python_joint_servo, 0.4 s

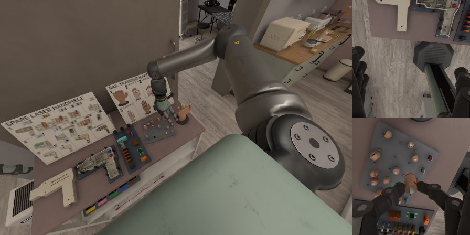R joints 101 38 -120 98 -67 7 -48, 529 -237 161, -4 -1 -100, -96 -29 4, 14, tips 0 -17 144, 23 87 141, 0 14 146, -23 87 141. L joints -16 134 23 124 -63 34 -123, 427 339 390, 0 0 -100, 0 -100 0, 126, tips 0 76 145, 23 -74 147, 0 -74 147, -23 -74 147. Torso joints 817. Base. Head -35 53. Camera 116 -42 745, 49 -34 -80, -57 -82 0
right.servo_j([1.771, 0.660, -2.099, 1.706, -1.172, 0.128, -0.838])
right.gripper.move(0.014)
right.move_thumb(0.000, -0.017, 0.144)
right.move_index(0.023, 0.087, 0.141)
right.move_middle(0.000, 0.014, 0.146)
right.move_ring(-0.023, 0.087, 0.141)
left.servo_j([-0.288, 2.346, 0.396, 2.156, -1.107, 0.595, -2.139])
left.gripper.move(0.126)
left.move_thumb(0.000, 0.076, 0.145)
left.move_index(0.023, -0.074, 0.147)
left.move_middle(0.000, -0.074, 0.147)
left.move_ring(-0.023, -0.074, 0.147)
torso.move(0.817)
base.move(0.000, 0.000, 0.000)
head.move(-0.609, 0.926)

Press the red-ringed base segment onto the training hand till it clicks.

right.servo_j([1.863, 0.857, -2.075, 1.701, -1.284, 0.186, -0.471])
right.gripper.move(0.000)
right.move_thumb(0.000, -0.009, 0.141)
right.move_index(0.023, 0.086, 0.142)
right.move_middle(0.000, 0.004, 0.142)
right.move_ring(-0.023, 0.086, 0.142)
left.servo_j([-0.288, 2.347, 0.396, 2.156, -1.106, 0.594, -2.138])
